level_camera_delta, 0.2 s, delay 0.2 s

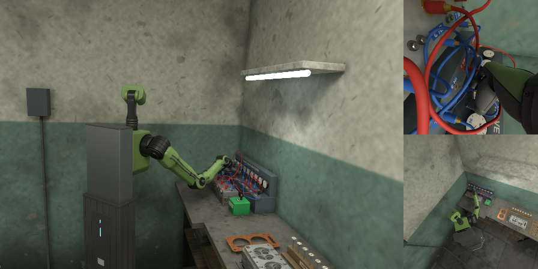R 314 570 1820, 84 54 0, 0 0 100, 1, tips 18 35 107, 18 58 109, 7 45 61, -10 44 55. Base. Camera 1513, 1 16 99, 100 -5 0

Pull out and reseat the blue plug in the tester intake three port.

R499505498500500500499t501515492i504484490m500500500r500500500 B500500500
